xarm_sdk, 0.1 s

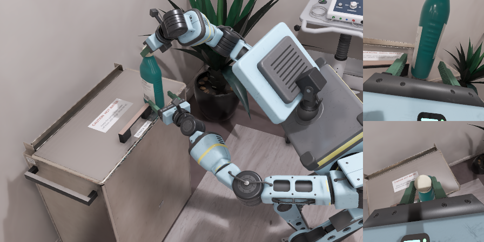R 650 -385 1096, 44 -52 -73, -76 -65 1, 40. L 627 -333 906, 43 -90 5, -90 -43 0, 80. Camera 731 914 1858, -11 -75 -65, -98 18 -5
right.set_servo_cartesian([650.2, -385.0, 1095.7, 179.5, -43.2, -49.0])
right.set_gripper_position(309)
left.set_servo_cartesian([626.9, -333.1, 905.6, 3.4, -87.4, 112.2])
left.set_gripper_position(620)

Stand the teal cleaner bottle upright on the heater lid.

right.set_servo_cartesian([641.4, -367.6, 1100.8, 179.7, -43.5, -49.2])
right.set_gripper_position(234)
left.set_servo_cartesian([626.5, -332.7, 905.9, 3.4, -87.3, 112.2])
